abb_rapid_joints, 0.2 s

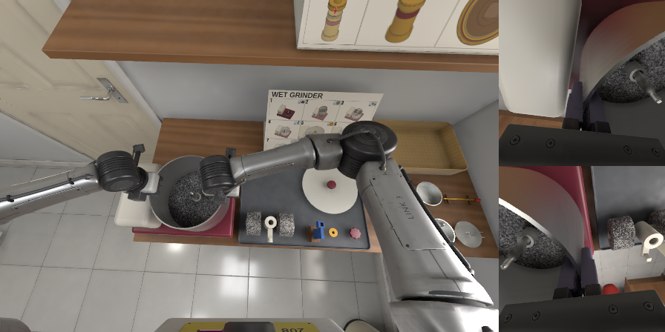R joints 73 7 -99 107 -109 85 -75, 354 76 1082, 0 1 -100, -4 -100 -1, 4. L joints 70 68 -95 129 68 -76 62, 363 302 1084, 0 0 -100, -3 -100 0, 5. Torso joints 549. Base. Head 0 69. Camera 215 0 1672, 36 0 -93, 0 -100 0
T_ROB_R: MoveAbsJ [73.3,6.6,-98.9,107.3,-109.2,84.7,-74.6], vmax, fine, tool0;
T_ROB_R: g_MoveTo 4.5;
T_ROB_L: MoveAbsJ [69.7,67.8,-95.3,128.6,68.2,-76.5,61.8], vmax, fine, tool0;
T_ROB_L: g_MoveTo 4.5;
Set_torso [549.0];
Set_base [0.0,0.0,0.0];
Set_head [0.0,68.8];

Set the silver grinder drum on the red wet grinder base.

T_ROB_R: MoveAbsJ [72.2,6.4,-100.1,106.0,-110.5,83.7,-75.3], vmax, fine, tool0;
T_ROB_R: g_MoveTo 0.0;
T_ROB_L: MoveAbsJ [69.2,66.9,-97.4,127.0,66.8,-74.3,61.4], vmax, fine, tool0;
T_ROB_L: g_MoveTo 0.0;
Set_torso [549.8];
Set_base [0.1,0.1,0.0];
